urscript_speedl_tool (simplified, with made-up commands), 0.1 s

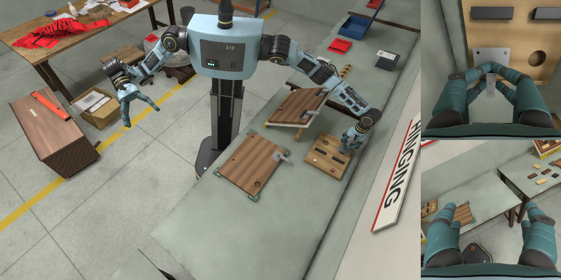R -291 652 591, 49 51 -70, -87 22 -45, 112, tips 19 -66 131, 19 66 131, -19 66 131, -19 -66 131. L 714 1004 673, 0 100 0, -78 0 62, 0, tips 18 7 130, 19 -6 129, -19 -14 131, -19 15 130. Base. Camera 1067, -2 81 58, 100 3 0

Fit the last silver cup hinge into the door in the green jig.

right: speedl(in_tool([0.000, 0.000, 0.000, 0.00, 0.00, 0.00]), a=5)
right: rq_move(0)
right: set_thumb([0.000, 0.000, 0.000])
right: set_index([0.000, 0.000, 0.000])
right: set_middle([0.000, 0.000, 0.000])
right: set_ring([0.000, 0.000, 0.000])
left: speedl(in_tool([0.126, 0.061, -0.036, 0.01, 0.00, 0.43]), a=5)
left: rq_move(255)
left: set_thumb([0.000, -0.010, -0.005])
left: set_index([0.000, 0.010, -0.010])
left: set_middle([0.000, 0.011, -0.006])
left: set_ring([0.000, -0.010, -0.010])
set_base([0.000, 0.000, 0.00])
